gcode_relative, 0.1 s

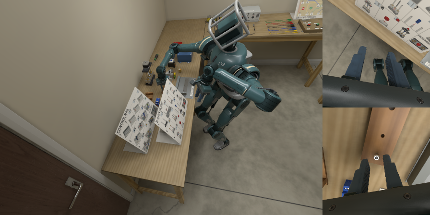R 466 -257 876, 1 0 -100, -100 8 -1, 24. L 381 217 1160, 30 -6 -95, -19 -98 0, 35. Base. Camera 717 807 1912, -11 -64 -76, -92 35 -16

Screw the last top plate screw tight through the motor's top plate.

T1 G91 G1 X-0.2 Y0.2 Z-4.9
